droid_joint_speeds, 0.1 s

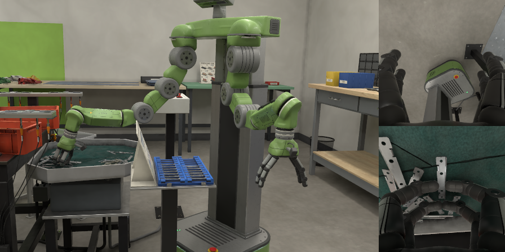R joints 19 29 6 62 144 93 87, 628 -419 5, 25 -24 -94, 69 73 0, 7, tips 19 -11 130, 18 12 130, -18 7 131, -18 -7 131. L joints 64 -26 78 59 58 -145 140, 245 540 114, 0 0 -100, 83 -56 0, 126, tips 18 74 147, 18 -74 147, -18 -74 147, -18 74 147. Torso joints 534. Base. Camera 1234 1229 514, -63 -75 -18, -77 64 2

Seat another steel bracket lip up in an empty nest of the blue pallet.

[0.00, -0.01, 0.03, 0.03, -0.02, 0.07, -0.04, 1.00, 0.000, 0.029, -0.013, 0.000, -0.035, -0.017, 0.000, -0.035, -0.018, 0.000, 0.036, -0.023, 0.00, 0.00, 0.00, 0.00, 0.00, 0.00, 0.00, 0.00, 0.000, 0.000, 0.000, 0.000, 0.000, 0.000, 0.000, 0.000, 0.000, 0.000, 0.000, 0.000, 0.000, 0.000, 0.000, 0.00]
